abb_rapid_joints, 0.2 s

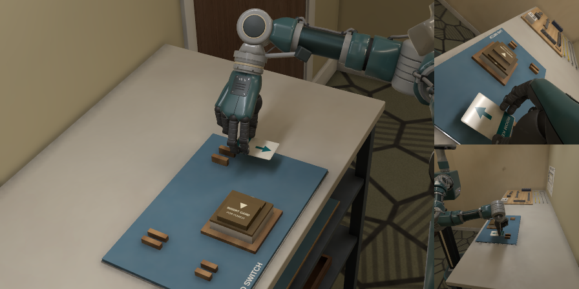R joints 29 67 -20 82 105 -93 -80, 461 -387 64, 0 1 -100, 11 99 1, 38, tips 15 19 124, 23 71 126, 6 73 125, -10 41 62, -21 40 56. Torso joints 684. Camera 161 612 920, 26 -72 -64, -95 -30 -6
MoveAbsJ [29.4,66.7,-19.7,82.4,105.3,-92.5,-79.5], vmax, fine, tool0;
g_MoveTo 38.2;
Set_thumb [14.7,19.0,124.1];
Set_index [23.5,71.1,125.5];
Set_middle [6.3,73.2,125.5];
Set_ring [-9.7,41.0,62.3];
Set_little [-21.2,39.9,56.3];
Set_torso [684.3];

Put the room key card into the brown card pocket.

MoveAbsJ [26.7,68.5,-17.7,85.9,105.6,-87.0,-71.3], vmax, fine, tool0;
g_MoveTo 34.2;
Set_thumb [14.9,22.6,124.4];
Set_index [24.1,70.3,125.5];
Set_middle [6.3,71.9,125.0];
Set_ring [-9.7,41.1,62.1];
Set_little [-20.9,39.9,56.2];
